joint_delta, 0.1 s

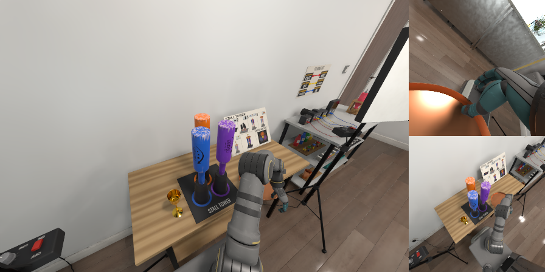R joints 44 47 -26 89 -6 65 129, 189 -402 17, 13 -2 -99, -98 17 -13, 54, tips 13 6 104, 18 73 105, 4 73 105. Torso joints 455. Base. Camera 18 116 706, 73 -39 -56, -47 -88 0

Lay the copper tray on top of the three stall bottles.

R551439535565566398439499t501501500i500500500m500500500 B500500500
